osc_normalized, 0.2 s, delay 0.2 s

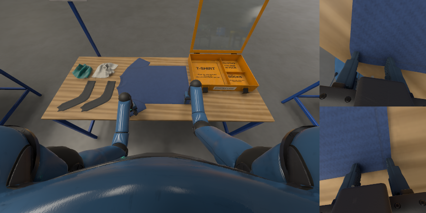R 592 -246 14, 0 0 -100, -2 -100 0, 50. L 481 222 17, 0 0 -100, 52 -85 0, 50. Base. Head 0 60. Camera 96 0 800, 50 0 -87, 0 -100 0

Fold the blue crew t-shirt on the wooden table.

[0.000, 0.000, 0.005, 0.000, 0.000, 0.000, -0.06, 0.000, 0.002, -0.003, 0.000, 0.000, 0.000, -0.06, 0.000, 0.000, 0.000, 0.000, 0.000]
